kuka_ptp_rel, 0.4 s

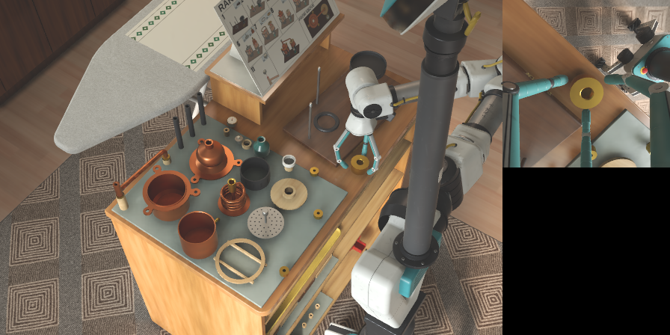R joints 77 97 -82 142 91 -84 -58, 318 -393 24, -12 8 -99, -21 97 10, 65, tips 0 -39 199, 34 19 200, -34 19 200. Torso joints 280. Base. Camera -146 678 1615, 37 -45 -81, -81 -58 -4

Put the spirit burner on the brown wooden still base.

GRIP(32.7)
SET_thumb({thumb_x 0.0, thumb_y 15.3, thumb_z -0.1})
SET_index({index_x -13.5, index_y -7.3, index_z 0.0})
SET_middle({middle_x 13.0, middle_y -7.3, middle_z 0.0})
